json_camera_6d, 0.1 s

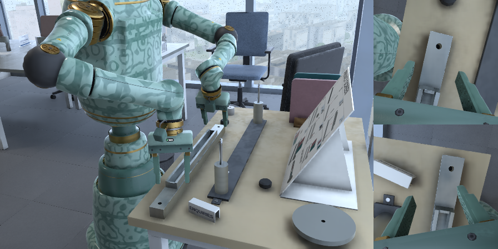R -37 139 921, 4 98 17, -100 4 1, 64. L 105 -10 1300, 15 77 62, 93 10 -34, 64. Base. Camera 559, -4 -92 -38
{"right": {"position": [-0.037, 0.139, 0.921], "rotation": [-0.005, 0.174, -0.985, -0.999, 0.040, 0.013], "gripper": 0.064}, "left": {"position": [0.105, -0.010, 1.300], "rotation": [0.326, -0.634, 0.701, 0.934, 0.098, -0.345], "gripper": 0.064}, "base": [0.000, 0.000, 0.000]}

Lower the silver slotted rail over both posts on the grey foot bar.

{"right": {"position": [-0.051, 0.147, 0.927], "rotation": [-0.257, 0.119, -0.959, -0.966, -0.070, 0.250], "gripper": 0.064}, "left": {"position": [0.105, -0.010, 1.300], "rotation": [0.326, -0.634, 0.701, 0.934, 0.098, -0.345], "gripper": 0.064}, "base": [0.000, 0.000, 0.000]}
